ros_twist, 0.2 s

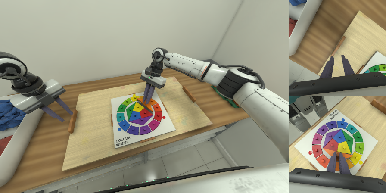R 507 -70 77, -25 28 -93, 75 66 0, 12. L 435 325 124, 0 0 -100, 76 -65 0, 32. Base. Camera 148 -11 521, 66 -9 -74, -14 -99 0

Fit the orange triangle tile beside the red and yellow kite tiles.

right_twist: {linear: {x: -0.015, y: -0.007, z: -0.060}, angular: {x: 0.01, y: -0.02, z: 0.16}}
right_gripper: {position: 0.000}
left_twist: {linear: {x: 0.000, y: 0.000, z: 0.000}, angular: {x: 0.00, y: 0.00, z: 0.00}}
left_gripper: {position: 0.032}
cmd_vel: {linear: {x: 0.000, y: 0.000}, angular: {z: 0.00}}
